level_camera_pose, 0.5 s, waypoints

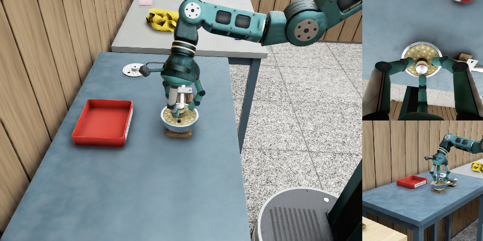R 7 522 669, 0 100 0, 36 0 93, 46, tips 0 -31 152, 27 16 152, -26 15 152. Base. Camera 606, 1 65 76, 100 -2 0
R502630417500600500536500593046t500500500i500500500m500500500 B500500500

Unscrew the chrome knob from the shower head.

R502630417500600500596500527025t500511500i490494500m510494500
